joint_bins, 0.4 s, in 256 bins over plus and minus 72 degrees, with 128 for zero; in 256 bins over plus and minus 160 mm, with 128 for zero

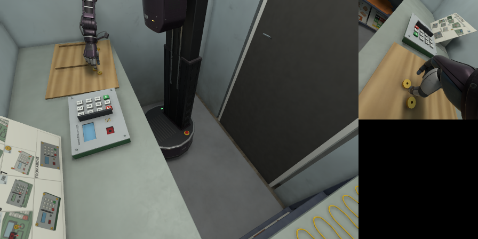R joints 71 67 -106 122 53 -30 16, 389 -158 917, 0 0 -100, 61 79 0, 22, tips 12 15 104, 12 64 105, 5 36 62, -8 34 56, -18 33 50. Torso joints 755. Base. Camera 619 767 1501, -45 -45 -77, -76 64 7

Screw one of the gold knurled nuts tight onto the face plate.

121 123 125 119 117 136 134 71 128 128 128 128 128 128 128 128 128 128 128 128 128 128 128 129 128 128 128
